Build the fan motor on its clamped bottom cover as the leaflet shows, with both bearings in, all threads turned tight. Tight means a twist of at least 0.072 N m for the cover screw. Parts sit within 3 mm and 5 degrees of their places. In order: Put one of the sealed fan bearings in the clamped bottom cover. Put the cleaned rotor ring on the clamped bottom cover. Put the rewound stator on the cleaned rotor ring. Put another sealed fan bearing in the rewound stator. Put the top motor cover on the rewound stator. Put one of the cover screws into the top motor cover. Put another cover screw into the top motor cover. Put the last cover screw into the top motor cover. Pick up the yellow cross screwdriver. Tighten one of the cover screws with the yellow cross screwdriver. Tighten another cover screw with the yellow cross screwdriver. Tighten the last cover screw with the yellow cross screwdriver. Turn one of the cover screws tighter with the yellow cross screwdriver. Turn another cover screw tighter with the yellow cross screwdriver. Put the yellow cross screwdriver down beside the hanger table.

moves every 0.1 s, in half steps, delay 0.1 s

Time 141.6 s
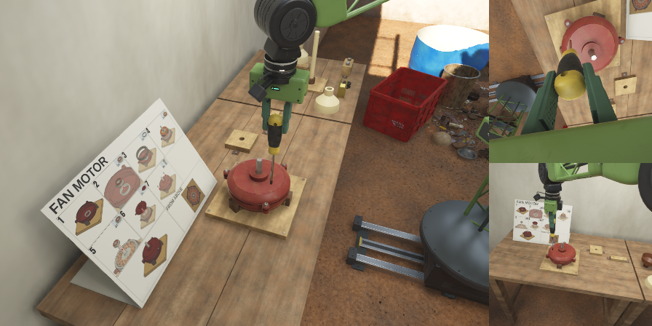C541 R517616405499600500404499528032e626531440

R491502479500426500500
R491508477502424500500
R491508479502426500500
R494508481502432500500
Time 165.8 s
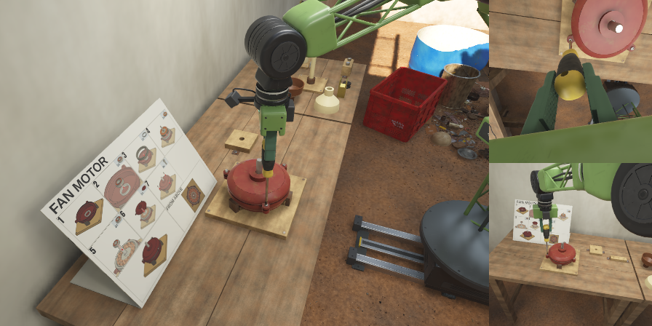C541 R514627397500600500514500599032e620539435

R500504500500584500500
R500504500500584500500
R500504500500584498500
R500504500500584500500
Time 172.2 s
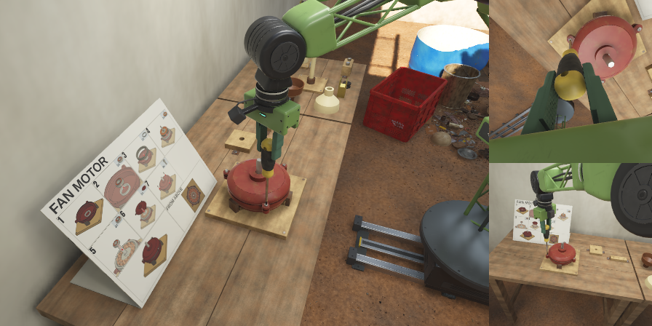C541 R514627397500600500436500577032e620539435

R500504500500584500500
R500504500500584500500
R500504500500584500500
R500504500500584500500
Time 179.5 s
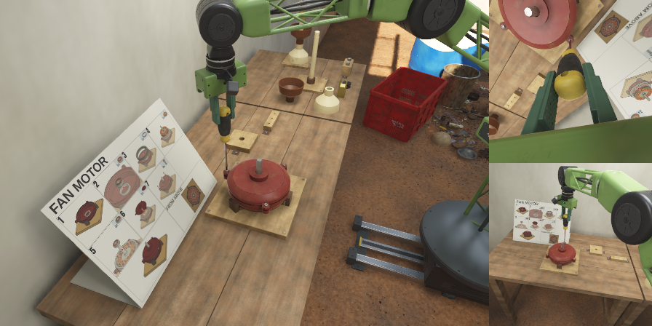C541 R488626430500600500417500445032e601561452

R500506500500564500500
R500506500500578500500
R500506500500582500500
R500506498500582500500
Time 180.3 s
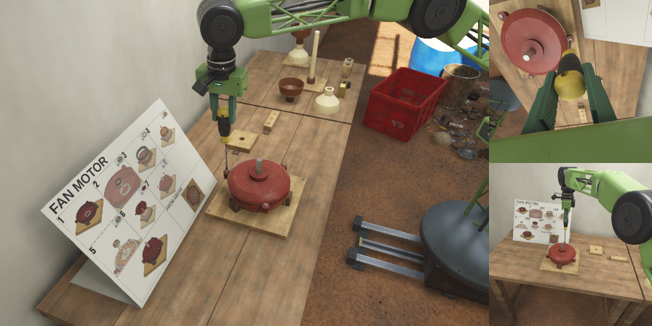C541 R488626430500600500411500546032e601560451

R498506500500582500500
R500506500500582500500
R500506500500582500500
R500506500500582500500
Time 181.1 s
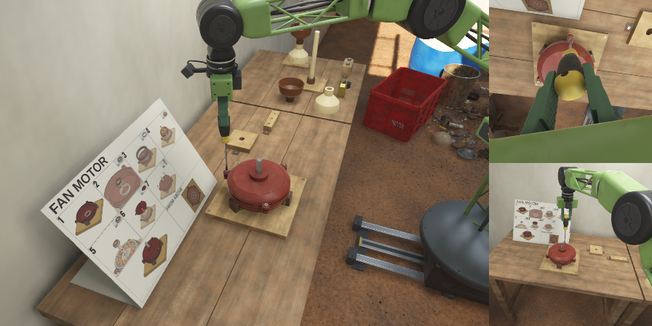C541 R488626430500600500504500600032e601561452

R498504500500582500500
R498504500500582500500
R500504500500582500500
R500504500500582500500
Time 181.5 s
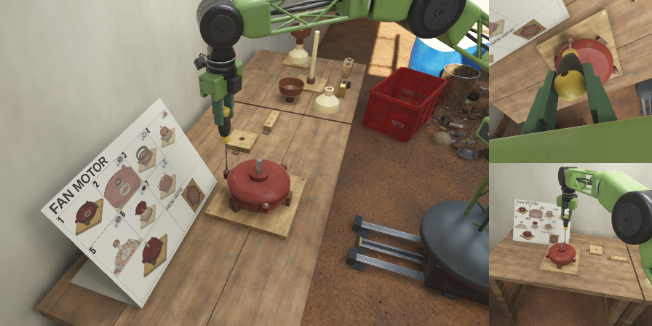C541 R488626430500600500566500575032e601561452

R500504500500582500500
R498504500500582500500
R498504500500582500500
R500504500500582500500
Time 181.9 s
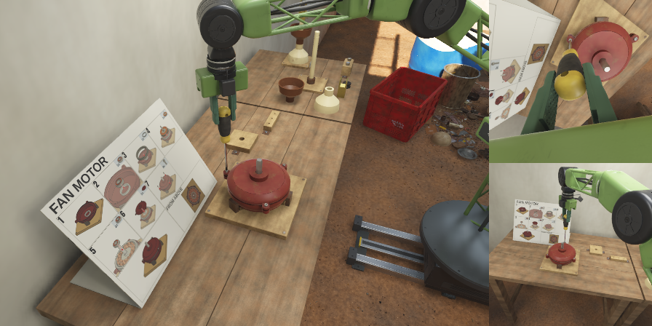C541 R488626430500600500597500524032e601561452

R500504500500582500500
R500504500502580500500
R498504500502580500500
R500504500500582500500
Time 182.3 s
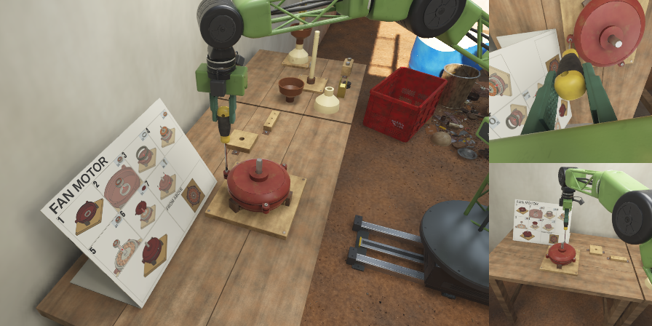C541 R488626430500600500594500465032e601561451

R500504500500582500500
R500504500500582500500
R500504500500582500500
R500504500500560500500
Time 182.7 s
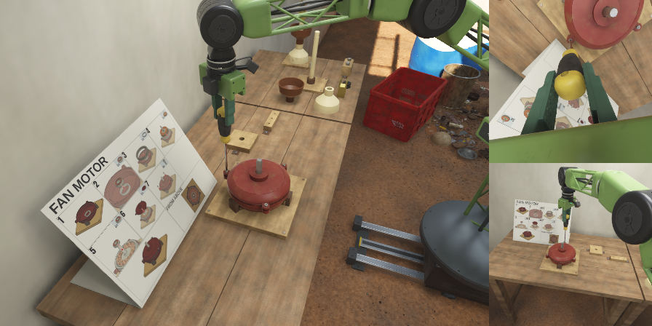C541 R488626430500600500563500422032e601561452

R498504500500528500500
hold
R500504500500500500500
hold
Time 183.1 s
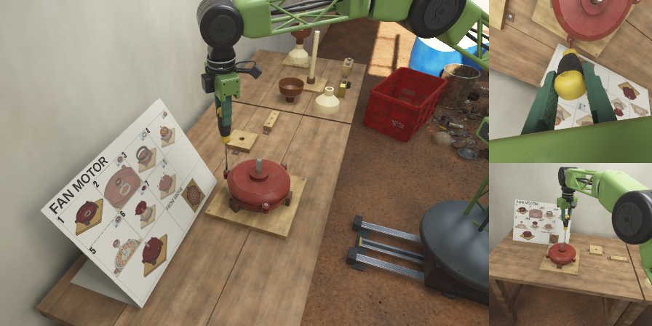C541 R488626430500600500539500408032e601561452

R500500500
R500494500
R500490500500478500500
R500492500500446500500
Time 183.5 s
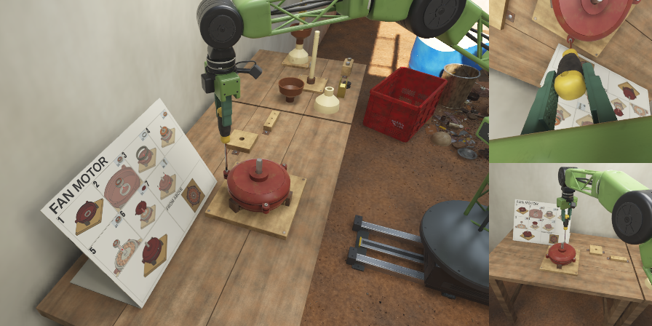C541 R488626430500600500539500408032e601561452

R500498500500424500500
R500500500500418500500
R500498500500418500500
R500498500500418500500
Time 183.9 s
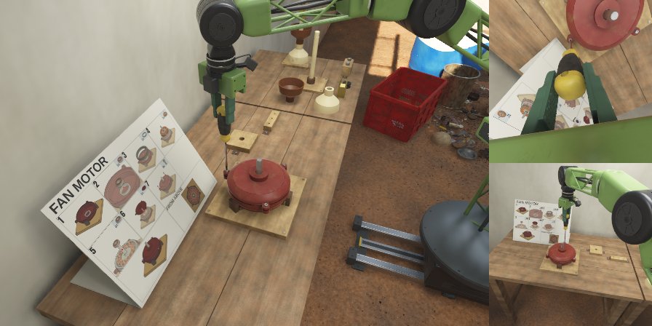C541 R488625430500600500582500443032e601561452

R500500500500418500500
R500500500500418500500
R500500500500418500500
R500500500500420500500
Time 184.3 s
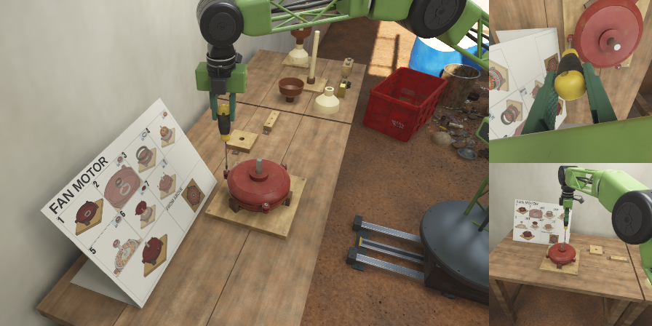C541 R488625430500600500600500493032e601561452

R500498500500420500500
R500500500500418500500
R500500500500418500500
R500498500500418500500
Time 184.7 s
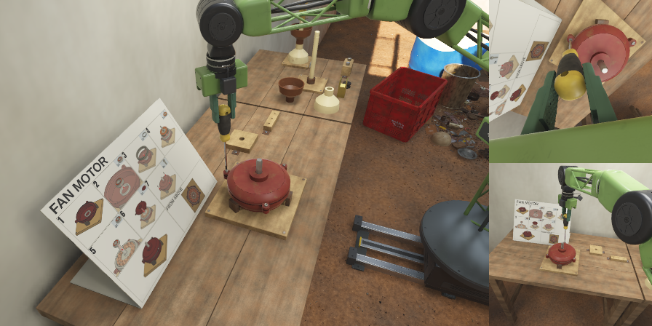C541 R488625430500600500582500558032e601561452

R500500500500418500500
R500500500500418498500
R500500500500418500500
R500500500500418500500
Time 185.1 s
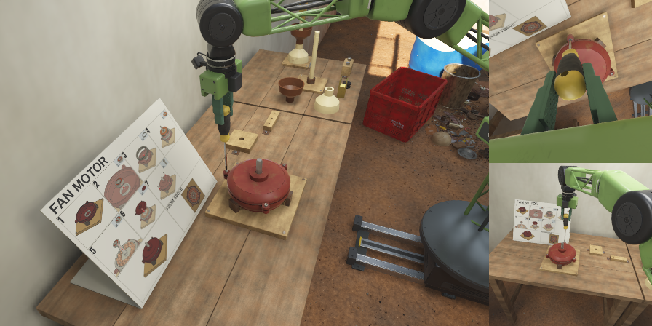C541 R488625430501600500534500594032e601561452

R502498500500418500500
R500500500500418500500
R500500500500418500500
R500498500500418500500
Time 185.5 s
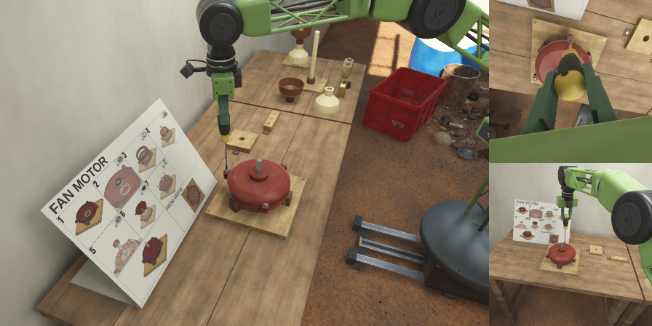C541 R488625430500600500481500598032e601561451

R498500500500418500500
R500500500500418500500
R500500500500418500500
R500498500500418500500
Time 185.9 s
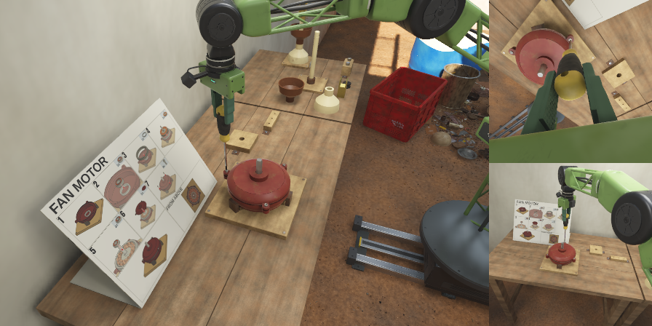C541 R488625430500600500423500564032e601561451

R500500500500418500500
R500500500500418500500
R500498500500418500500
R500500500500418500500
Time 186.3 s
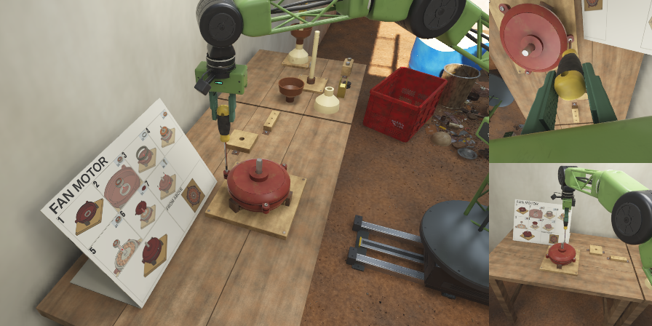C541 R488625430500600500400500508032e601561451

R500500500500420500500
R500504500500446500500
R500512500
R500512500500524500500
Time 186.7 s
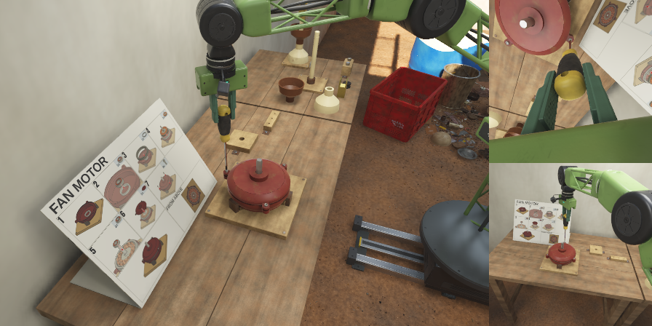C541 R488626430500600500408500462032e601561451

R500506500500560500500
R500506500500578500500
R500506500500582500500
R500506500500584500500
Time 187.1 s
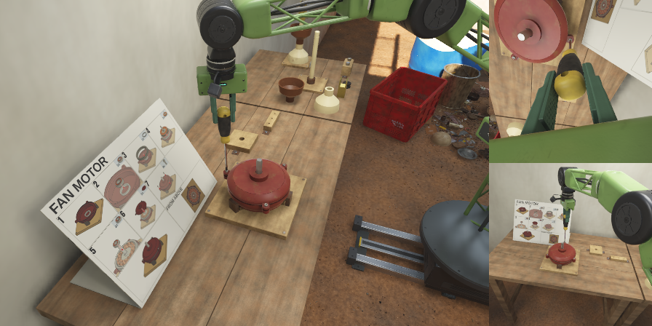C541 R488626430500600500400500496032e601561451

R500506500500584500500
R500506500500584500500
R500506500500584500500
R498506500500584500500
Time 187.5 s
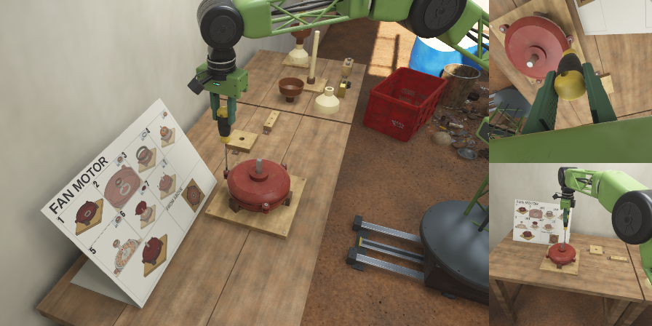C541 R488626430500600500420500560032e601561451

R498506500500584500500
R498504500500584500500
R500504500500584500500
R500504500500584500500
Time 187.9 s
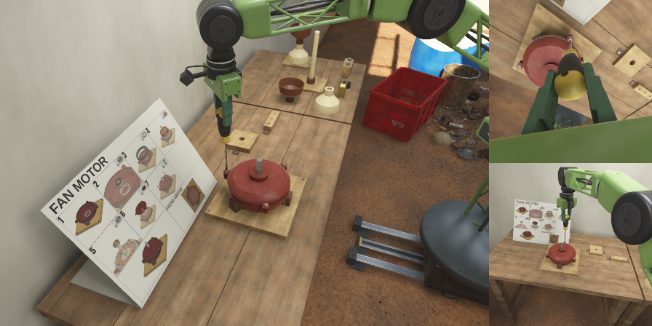C541 R488626430500600500462500592032e601561451

R500504500500584500500
R500504500500584500500
R500504500500584500500
R500504500500584500500
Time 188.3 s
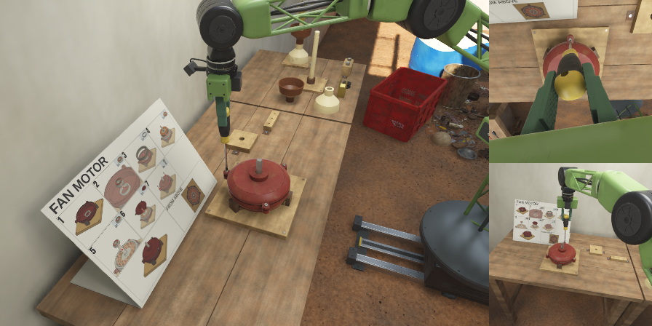C541 R488626430500600500529500596032e601561452

R498504500500584500500
R498504500500584500500
R500504500500584500500
R500504500500584500500
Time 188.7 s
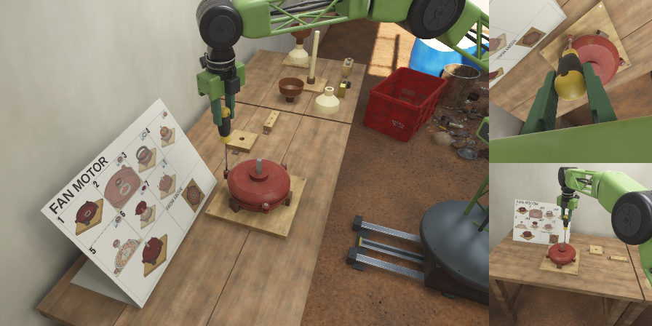C541 R488626430501600500579500561032e601561452

R500504500500584500500
R500504500500584500500
R500504500500584500500
R498504500500584500500
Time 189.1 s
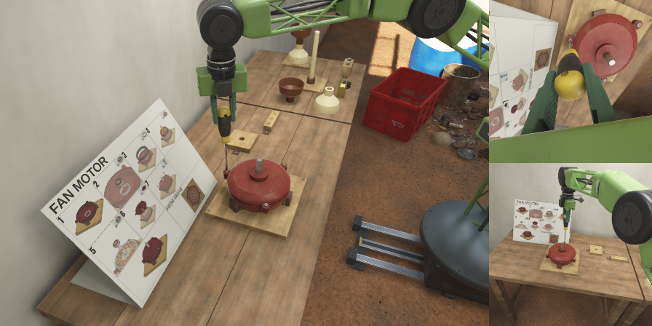C541 R488626430500600500600500504032e601561452

R498504500500582500500
R500504500500582500500
R500504500500584500500
R500504500500584500500
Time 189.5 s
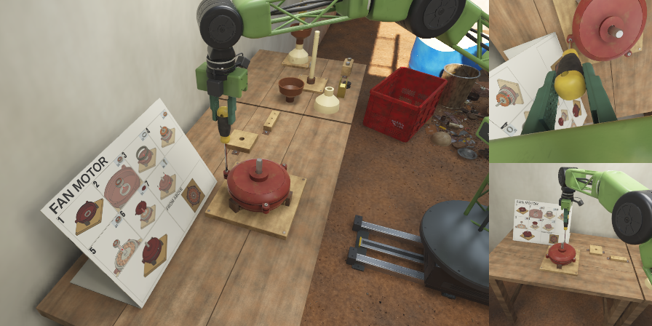C541 R488627430500600499584500446032e601560452

R500504500502582500500
R500504500500576500500
R500504500500550500500
hold
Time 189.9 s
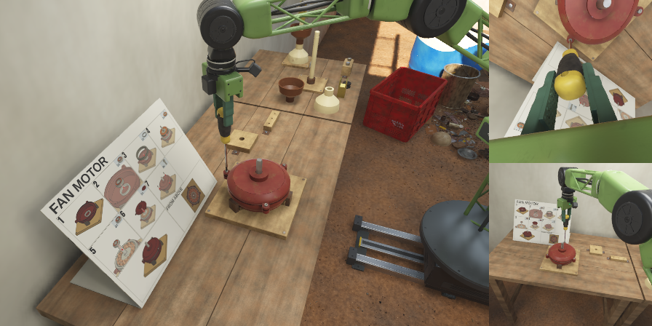C541 R488627430500600500542500409032e602560452

hold
hold
R498498500
R498492500500494500500
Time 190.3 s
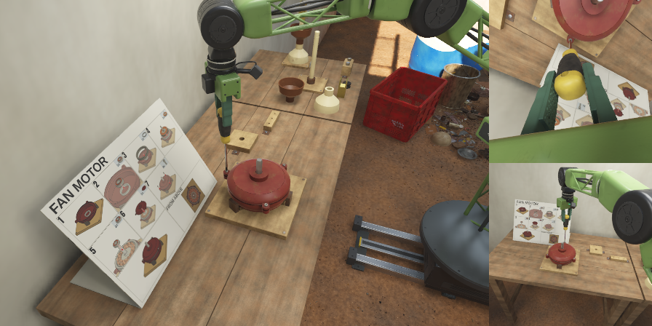C541 R488627430500600500539500408032e601560452

R500492500500466500500
R500494500500436500500
R500500500500422500500
R500502500500418500500
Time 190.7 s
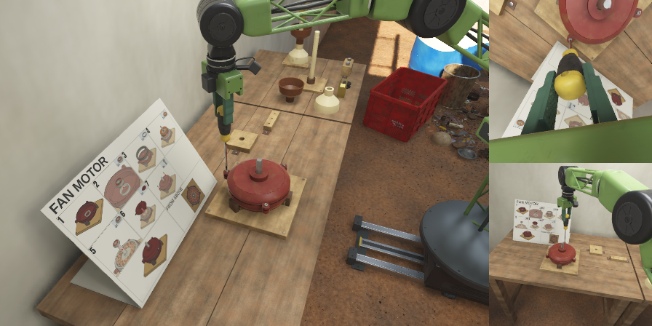C541 R488625430500600500566500425032e601561452

R500498500500418500500
R500498500500418500500
R500500500500418500500
R500498500500418500500
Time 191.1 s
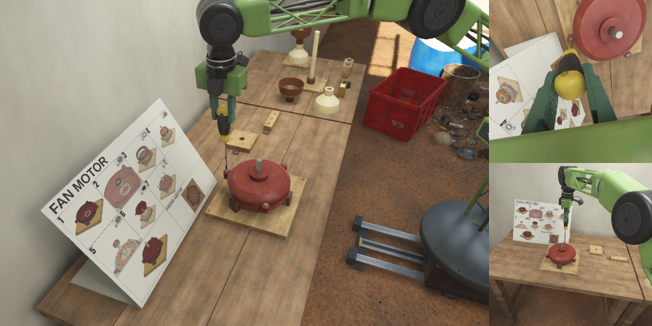C541 R488626430500600500595500469032e601561452

R500500500500418500500
R500500500500418500500
R500498500500418500500
R500500500500418500500
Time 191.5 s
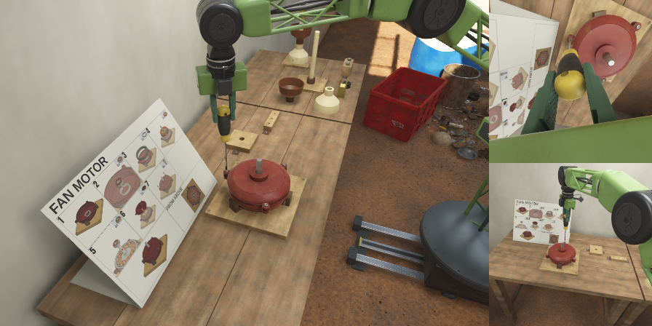C541 R488625430500600500593500537032e601561452

R500500500500418500500
R500498500500418500500
R500500500500418500500
R500502500500418500500
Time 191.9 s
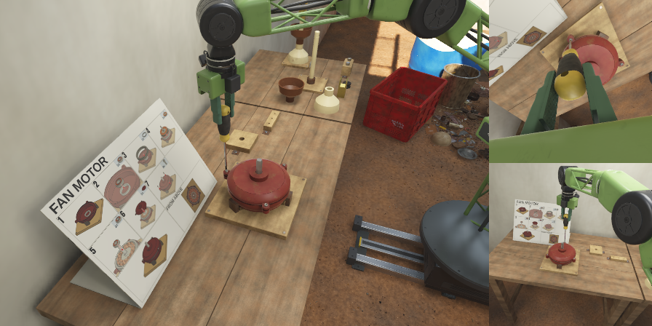C541 R488625430500600500555500584032e601561452

R500500500500418500500
R500500500500418500500
R500500500500420500500
R502498500500420500500
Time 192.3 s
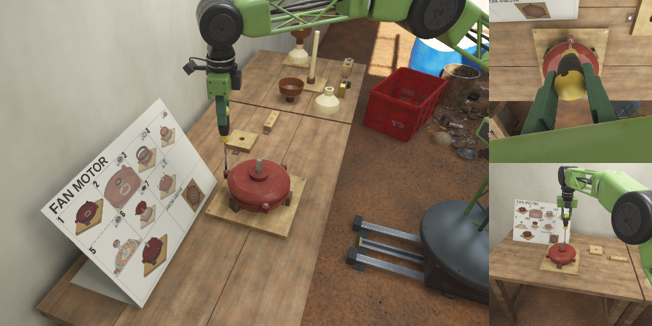C541 R488626430500600500505500600032e601561452

R500500500500418500500
R500498500500418500500
R500500500500418500500
R500500500500418500500
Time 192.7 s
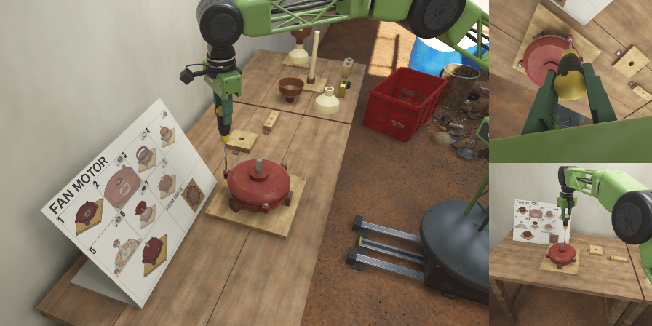C541 R488625430500600500447500585032e601561452

R500500500500418500500
R500500500500418500500
R500498500500418500500
R500498500500418500500
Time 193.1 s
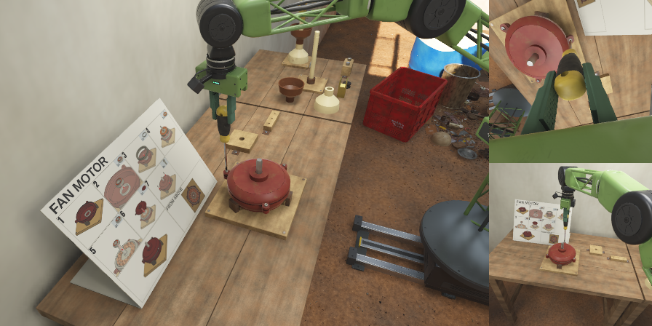C541 R488626430500600500405500532032e601561452

R500500500500418500500
R500500500500418500500
R500502500500428500500
R500508500500458500500
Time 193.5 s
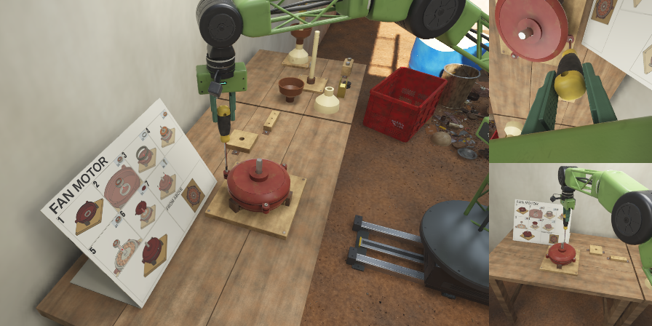C541 R488626430500600500402500479032e601561452

R500512500500496500500
R500508500500540500500
R500508500500570500500
R500506500500582500500
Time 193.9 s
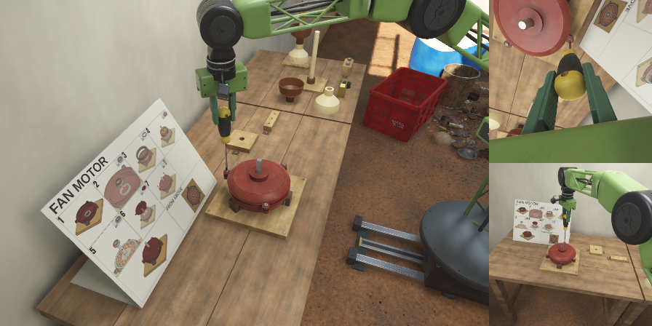C541 R488627430500600500402500480032e601561451

R500506500500584500500
R500506500500584500500
R500506500500584500500
R500506500500584500500
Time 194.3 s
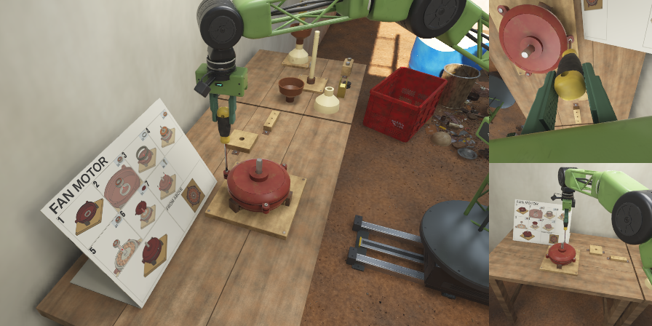C541 R488627430500600500405500532032e601561451

R498506500500584500500
R498506500500584500500
R500506500500584500500
R500506500500584500500
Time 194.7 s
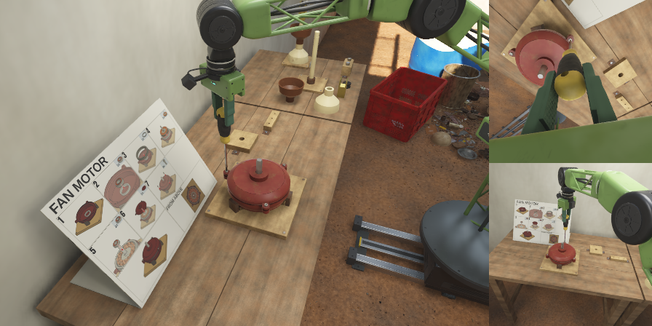C541 R488627430500600500447500585032e601561452

R500506500500584500500
R498506500500584500500
R500506500500584500500
R500506500500584500500
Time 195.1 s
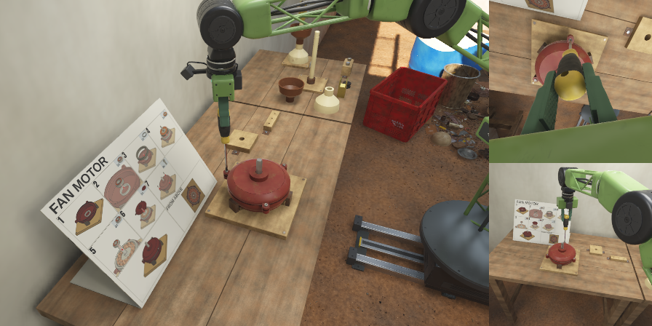C541 R488627430500600500506500600032e601561452

R500506500500584500500
R498506500500584500500
R498506500500584500500
R500506500500584500500
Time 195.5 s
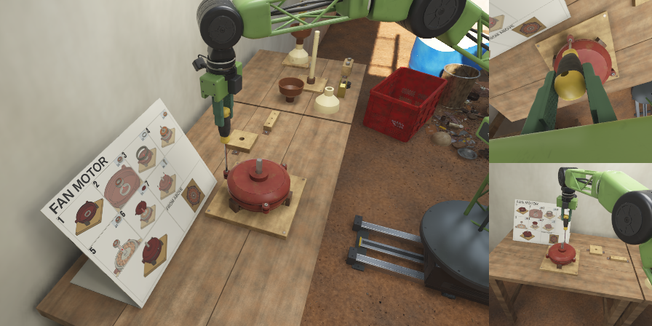C541 R488627430500600500562500579032e601561452

R500506500500584500500
R500506500500584500500
R498506500500584500500
R498506500500584500500
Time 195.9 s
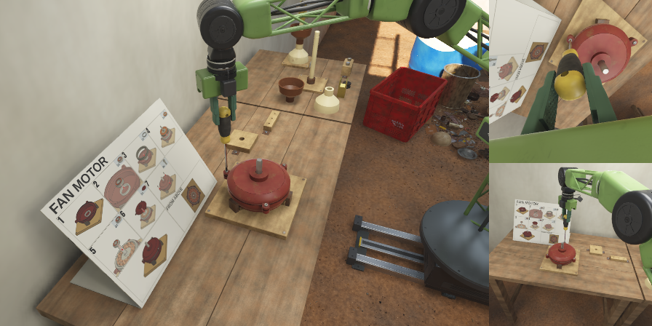C541 R488627430500600500596500529032e601561452

R500506500500584500500
R500506500500584500500
R500506500500584500500
R498506500500584500500
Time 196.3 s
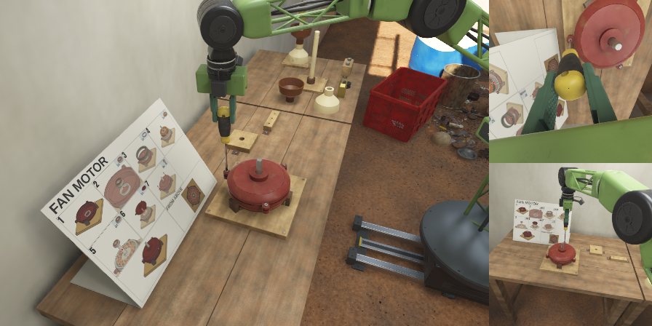C541 R488627430500600500597500476032e601561452

R500506500500584500500
R500506500500584500500
R500506500500584500500
R498506500500570498500
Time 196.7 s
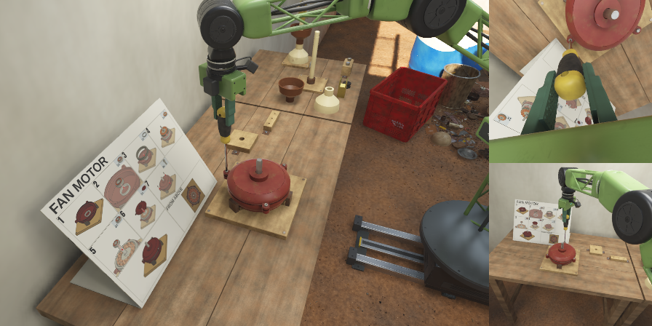C541 R488627430500600500566500425032e602560452

R498506500500538498500
R500506500500512500500
hold
hold
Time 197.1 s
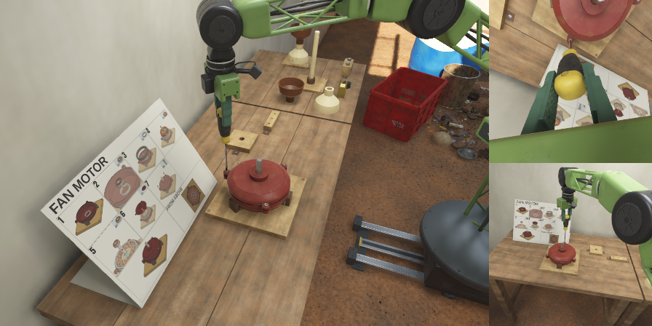C541 R488627430500600500539499408032e601561452

R500498500
R500494500500494500500
R500492500500466500500
R500496500500436500500
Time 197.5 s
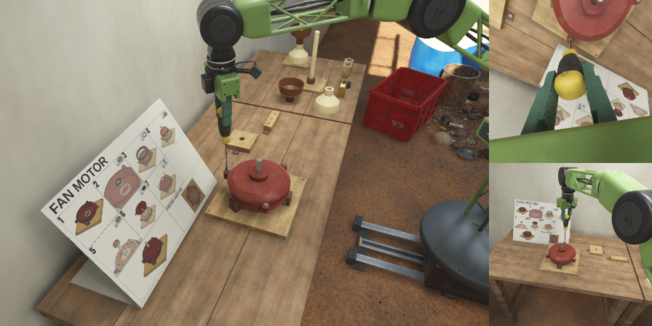C541 R488626430500600500543500410032e601561452

R500500500500422500500
R500500500500420500500
R500498500500418500500
R500500500500418500500
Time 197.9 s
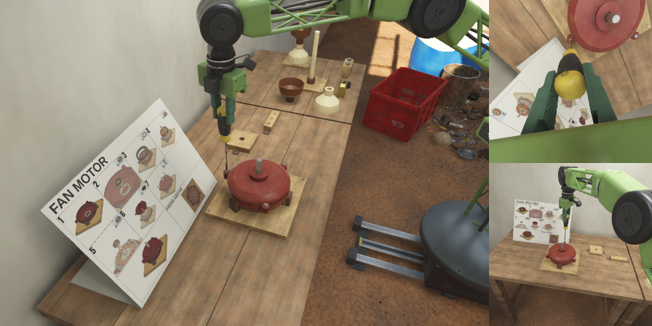C541 R488626430500600500581500442032e601561452

R500500500500418500500
R500498500500418500500
R500500500500418500500
R500500500500418500500
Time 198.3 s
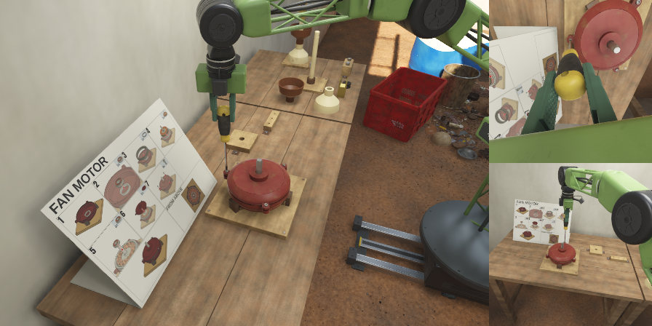C541 R488626430500600500600500507032e601561452

R500500500500418500500
R500500500500418500500
R500498500500418500500
R500498500500418500500
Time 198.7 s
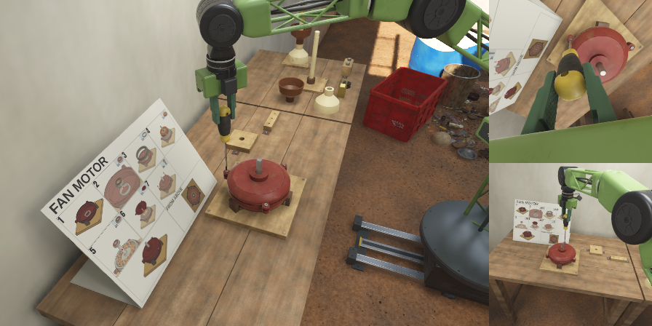C541 R488626430500600500578500563032e601561451

R500500500500418500500
R500500500500418500500
R500500500500418500500
R500500500500418500500
